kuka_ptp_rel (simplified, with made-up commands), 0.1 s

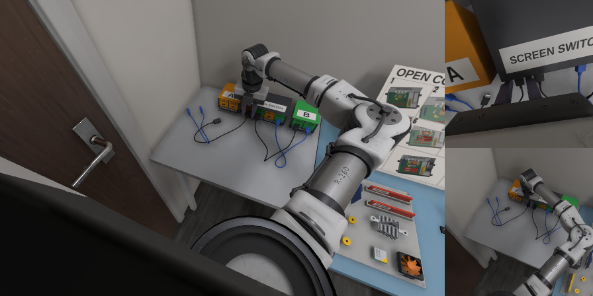R joints 29 93 -95 89 -88 86 -121, 789 140 41, 2 -2 -100, 0 -100 2, 27. Torso joints 555. Camera 238 27 574, 54 22 -81, 37 -93 0

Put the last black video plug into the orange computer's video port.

PTP_REL {A1 0.10, A2 0.86, A3 0.76, A4 0.10, A5 0.81, A6 0.75, A7 -0.03}
